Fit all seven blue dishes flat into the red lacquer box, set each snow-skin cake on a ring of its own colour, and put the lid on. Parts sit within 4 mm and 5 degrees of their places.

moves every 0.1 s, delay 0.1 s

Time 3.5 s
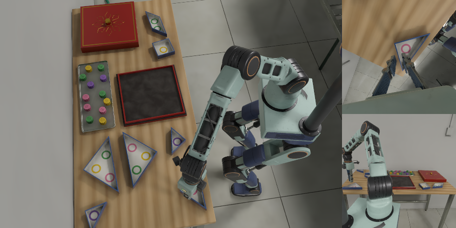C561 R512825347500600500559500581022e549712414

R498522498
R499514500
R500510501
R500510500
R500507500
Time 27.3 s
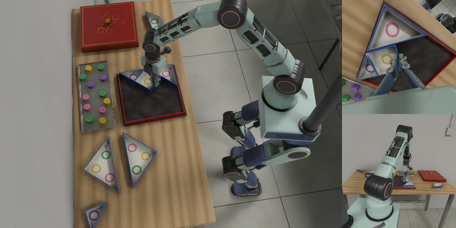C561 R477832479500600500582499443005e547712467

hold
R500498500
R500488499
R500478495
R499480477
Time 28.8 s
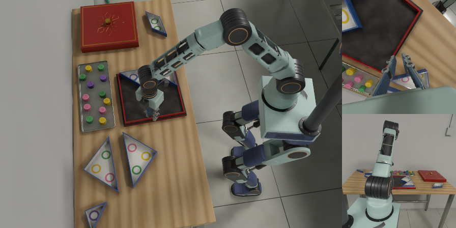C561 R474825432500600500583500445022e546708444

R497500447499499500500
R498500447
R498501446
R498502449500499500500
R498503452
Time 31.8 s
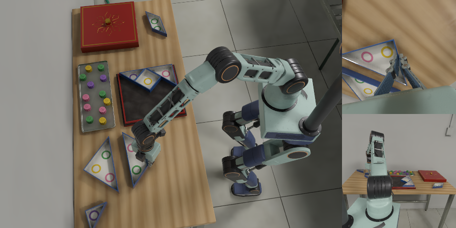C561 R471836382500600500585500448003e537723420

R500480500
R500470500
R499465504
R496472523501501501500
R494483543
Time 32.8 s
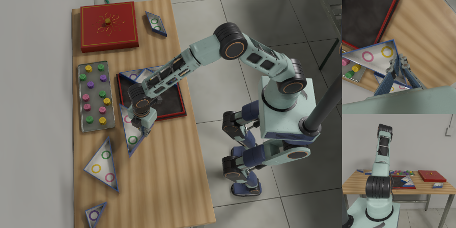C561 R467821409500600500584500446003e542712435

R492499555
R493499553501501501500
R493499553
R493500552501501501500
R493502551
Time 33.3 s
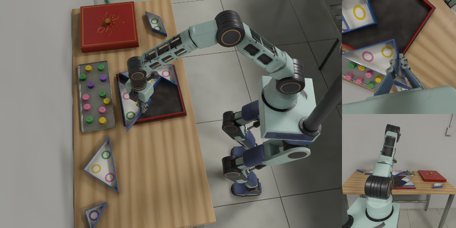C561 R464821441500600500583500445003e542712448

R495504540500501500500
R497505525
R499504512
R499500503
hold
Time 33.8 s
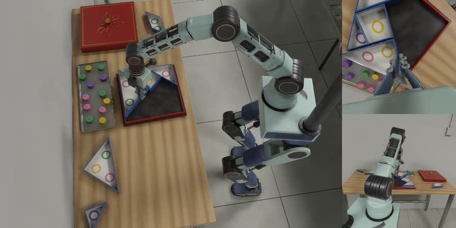C561 R462823456501600500583499444003e541715457

hold
hold
R500501501501500501500
R500504501501501502500
R500505500501501502500
R500504500
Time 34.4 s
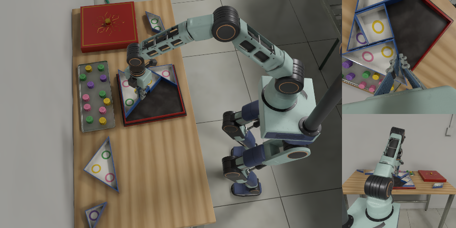C561 R462824457499600501582501443003e541715456

R500504500
R500505500
R500505500
R500504500
R500504500
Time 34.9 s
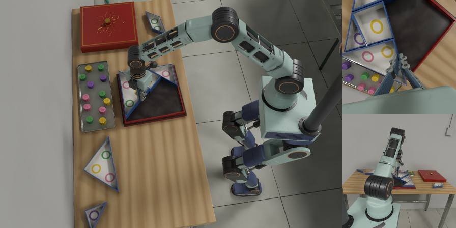C561 R462827457499600501582501443003e540716456

R500504500
R500505500
R500505500
R500504500
R500504500
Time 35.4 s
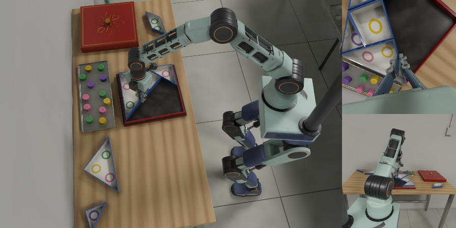C561 R462830457499600501582501443003e539717456

R500504500
hold
hold
hold
R499500500
hold
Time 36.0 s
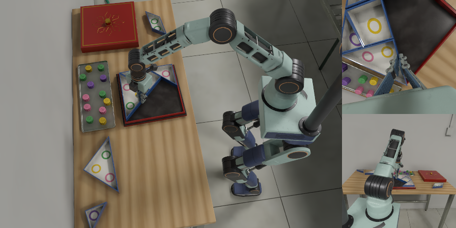C561 R462832457499600501582502443003e539718456

hold
R500501500500500500510
R500501500500500500508
hold
hold
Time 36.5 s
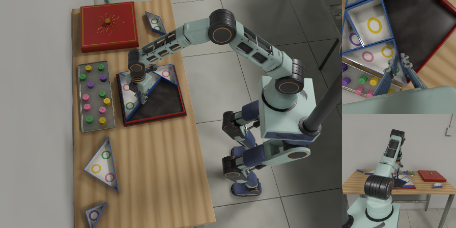C561 R461832457499600501582502443014e538718456

R500498500
R500488500500499500500
R502479497500497500500
R509481483500486500500
R517490468500474499508
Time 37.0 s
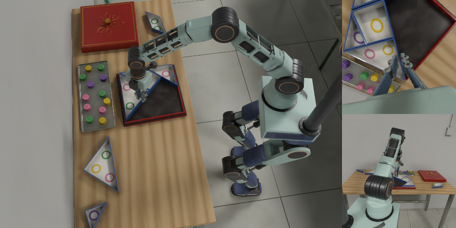C561 R462828456499600501583502445014e540716456

R521497460500469499500
R520501462499470499500
R516504469499475499500
R511506478500482499500
R506505489500490499500
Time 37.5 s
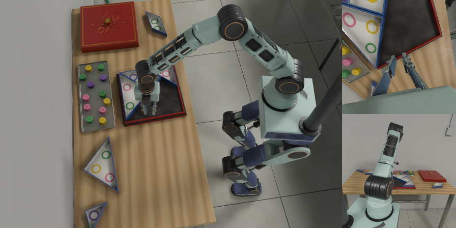C561 R471826438499600500600501492022e545710453

hold
hold
hold
B501500501
B507503505
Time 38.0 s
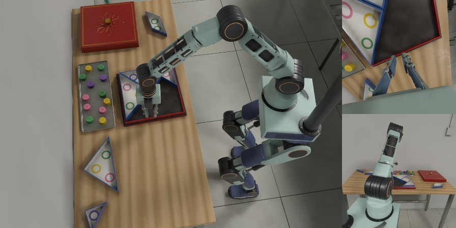C561 R473827435500600500600500501022e545710452

B518509513
B531516522
B542521529
B549525534
B553528538
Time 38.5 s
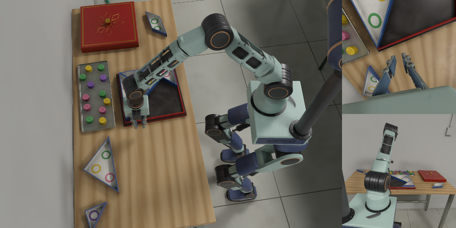C561 R458827419500600500600500509022e532710443

B552527537
B549525534
B542521530
B533517524
B520510515
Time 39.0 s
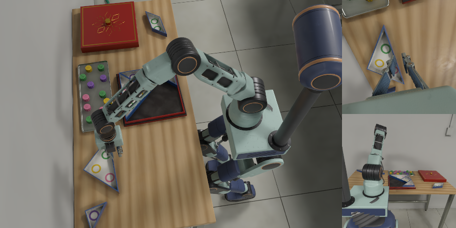C561 R437827389500600500598499520022e505710419

hold
hold
hold
hold
hold
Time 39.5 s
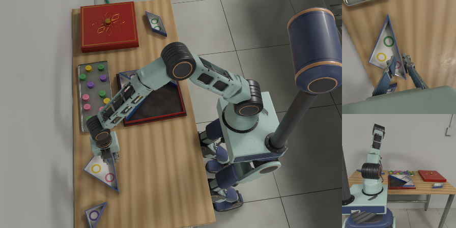C561 R433827382500600500597500523022e500710414

hold
R500506500
R500511501
R500514501
R500513500
R501513500
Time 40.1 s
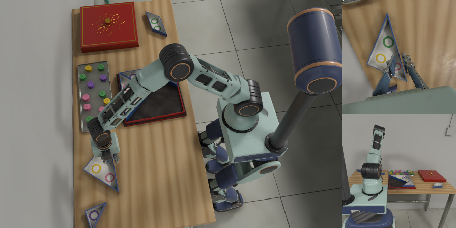C561 R433831382500600500597500523022e499712414

R501512500
R500508500
R500504500500500500478
R500502500
hold
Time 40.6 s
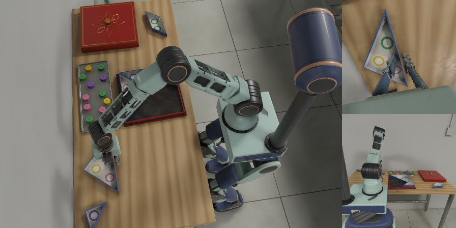C561 R433836382500600500597500523021e497714414

hold
hold
hold
R500498500
R500490500
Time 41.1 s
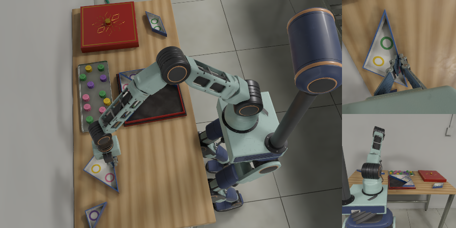C561 R433836382500600500597500523003e496714414

R500480500
R500470500500502501500
R502464503500506501500
R512471517500516500500
R524485532500526500500
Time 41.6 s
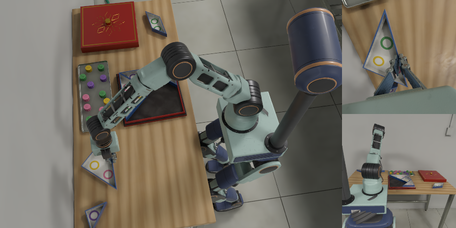C561 R434825383500600500598500519003e502709414

R530494540500531500500
R530496540500532500500
R530498541500532499500
R530499541500532499500
R530499540501532499500
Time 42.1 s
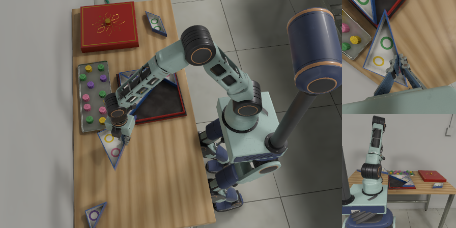C561 R447821400500600500595500469003e516697420

R530499540501532500500
R530499540500531500500
R531499541500532499500
R530500540501531499500
R529502538501530500500
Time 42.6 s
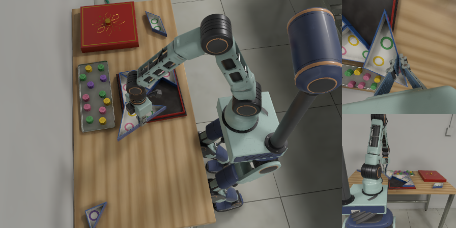C561 R464821422500600499561499421003e529690423

R523504531501525500500
R515504521501517499500
R507503510501509499500
hold
R501499500
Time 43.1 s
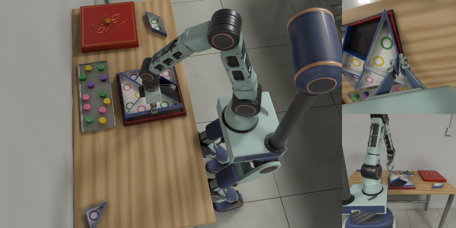C561 R476823438500600499519499402003e534688425

hold
hold
hold
R500501500
R500503499501500501500
R500504499502500501500
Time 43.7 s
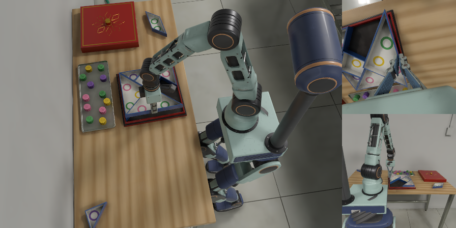C561 R476823438500600500519500402003e534688425

R500504499
R500505499
R500505500
R500505500
R500504500
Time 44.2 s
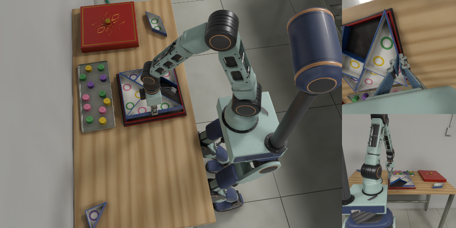C561 R476826438500600501519501402003e532689425

R500504500
R500504500
R500505500
R500505500
R500505500
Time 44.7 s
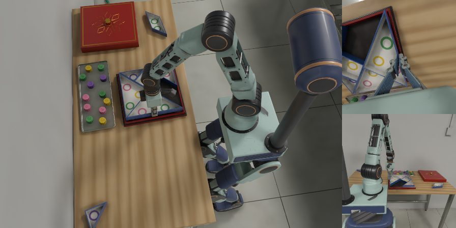C561 R476829438500600501519501402003e530690425

R500504500
R500504500
R500504500
R500503500
hold
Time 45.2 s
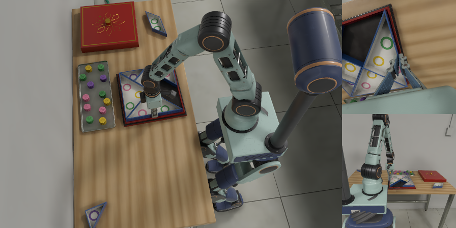C561 R476832438500600501519501402003e527691426

hold
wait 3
R501498500
hold
hold
hold
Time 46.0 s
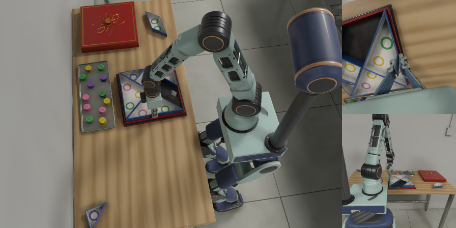C561 R477832438500600501519501402003e527691426

R499500500
R499500499501501500500
R499500499
R500501499500500500510
R500501500500500500508
hold
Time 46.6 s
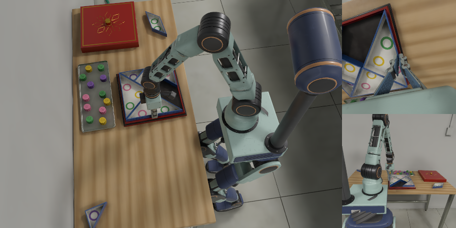C561 R476833437500600501518501402007e527691426

hold
R500498500
R500488500
R498478496500499500500
R490480479500494500500
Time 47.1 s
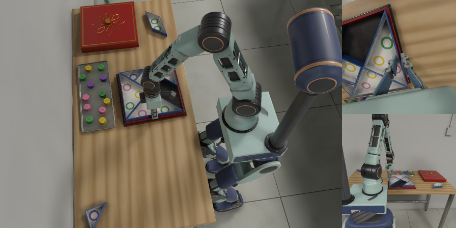C561 R476831437500600502518502402014e528691425

R482490461500489500508
R478497452500488500500
R477499450499488500500
R477500451499488500500
R477500450499487500500
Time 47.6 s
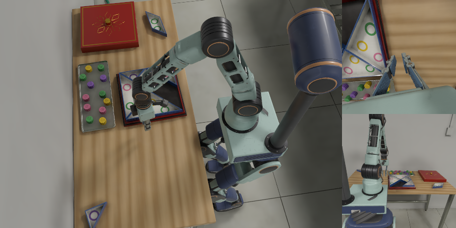C561 R468825421499600502532502405022e527691419

R477500450500487500500
R477500451500487500500
R477500450499487500500
R477500450499488500500
R477500451499488501500
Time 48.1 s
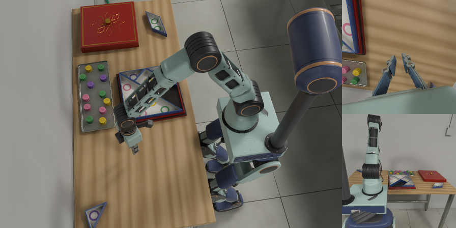C561 R454825391500600501556501417022e517697411

R477500450499487501500
R478500452499488500500
R477500452499488500500
R476501451499487501500
R477501450499487501500
